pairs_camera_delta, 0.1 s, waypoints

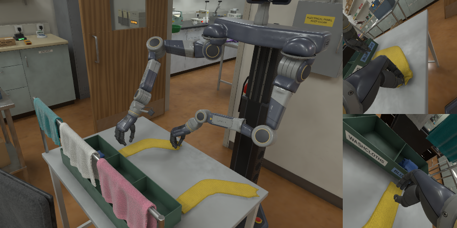R -219 137 1267, -3 88 47, -73 31 -61, 22, tips 15 28 124, 21 65 126, 4 65 126, -13 66 122, -28 68 109. L 30 162 1370, -10 87 48, 97 20 -15, 0, tips 13 -37 126, 17 -50 125, 5 -49 126, -13 -47 122, -28 -49 109. Base. Camera 794, 4 -89 -46

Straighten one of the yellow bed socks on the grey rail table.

R: position x=+0 y=+0 z=+0 grip=+1 thumb thumb_x=+0 thumb_y=+0 thumb_z=+0 index index_x=+0 index_y=-1 index_z=+0 middle middle_x=+0 middle_y=+0 middle_z=+0 ring ring_x=+0 ring_y=+1 ring_z=+0 little little_x=+0 little_y=+0 little_z=+0 | L: position x=+5 y=-3 z=+0 rotation rx=-0.1 ry=-0.3 rz=+0.3 grip=+1 thumb thumb_x=+4 thumb_y=-28 thumb_z=-11 index index_x=+2 index_y=+14 index_z=-5 middle middle_x=+0 middle_y=+8 middle_z=-4 ring ring_x=+0 ring_y=-1 ring_z=+0 little little_x=+0 little_y=+0 little_z=+0 | base forward=+0 left=+0 turn_left=+0.0
